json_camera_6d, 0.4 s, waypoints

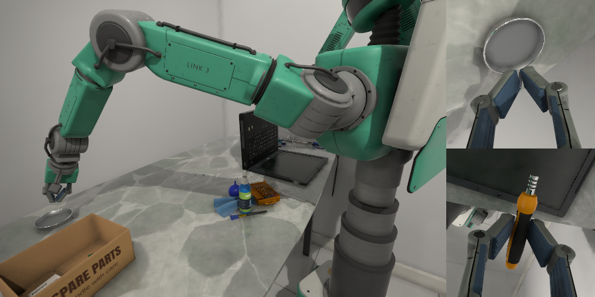R 402 -107 946, 5 95 31, 54 -29 79, 16. L -511 150 650, -47 79 39, -73 -10 -68, 4. Base. Camera 416, -5 -95 -31
{"right": {"position": [0.402, -0.107, 0.946], "rotation": [-0.841, -0.128, 0.525, 0.538, -0.287, 0.793], "gripper": 0.016}, "left": {"position": [-0.511, 0.150, 0.650], "rotation": [0.499, 0.600, -0.626, -0.731, -0.097, -0.675], "gripper": 0.004}, "base": [0.000, 0.000, 0.000]}

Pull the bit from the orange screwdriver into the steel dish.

{"right": {"position": [0.402, -0.107, 0.946], "rotation": [-0.841, -0.128, 0.525, 0.538, -0.285, 0.793], "gripper": 0.000}, "left": {"position": [-0.542, 0.206, 0.685], "rotation": [0.493, 0.607, -0.623, -0.730, -0.101, -0.676], "gripper": 0.000}, "base": [0.000, 0.000, 0.000]}
